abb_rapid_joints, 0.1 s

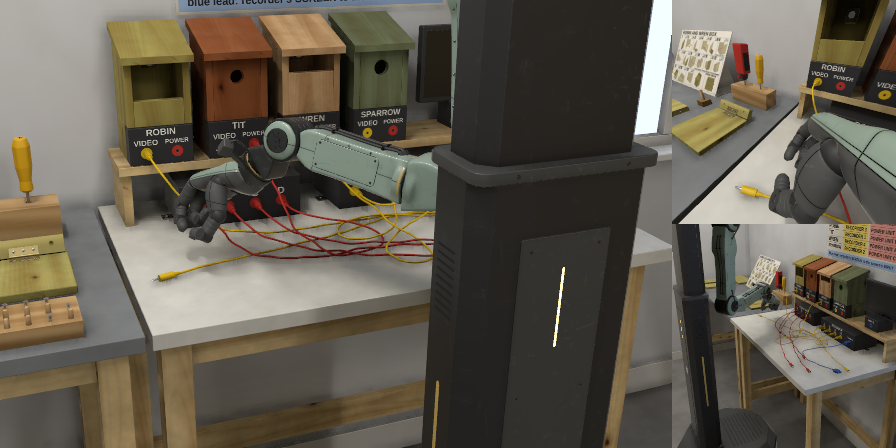R joints -35 -11 108 10 -51 30, 423 333 60, -10 50 -86, 98 21 1, 12, tips 22 34 129, 23 79 131, 8 52 89, -13 49 80. Torso joints 734. Base. Camera -967 624 630, 86 -35 -36, -38 -93 1
MoveAbsJ [-35.1,-10.8,107.9,10.4,-50.7,30.0], vmax, fine, tool0;
g_MoveTo 12.4;
Set_thumb [21.7,34.3,128.6];
Set_index [23.1,79.2,130.7];
Set_middle [8.0,52.4,89.3];
Set_ring [-13.3,48.6,79.8];
Set_torso [733.7];
Set_base [0.0,0.0,0.0];

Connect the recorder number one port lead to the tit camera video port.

MoveAbsJ [-33.9,-9.4,103.7,17.0,-50.3,21.0], vmax, fine, tool0;
g_MoveTo 12.3;
Set_thumb [21.8,34.4,128.6];
Set_index [23.1,79.1,130.6];
Set_middle [8.0,52.2,88.9];
Set_ring [-13.3,48.6,79.9];
